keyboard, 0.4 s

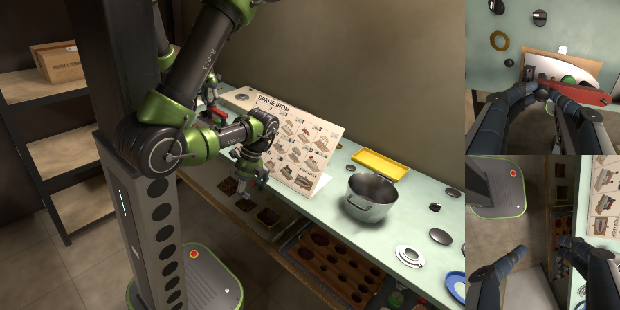R 97 611 668, 22 95 22, 67 -31 67, 49, tips 0 -34 146, 12 32 147, -12 32 147. L -89 628 1321, 0 100 0, 75 0 -66, 17, tips 0 18 146, 12 -16 148, -12 -16 147. Base. Camera 775, 3 59 81, 100 -4 0

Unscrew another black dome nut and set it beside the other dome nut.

L> q43 x17 thumb 0 -7 -3 index 0 6 -2 middle 0 7 -3
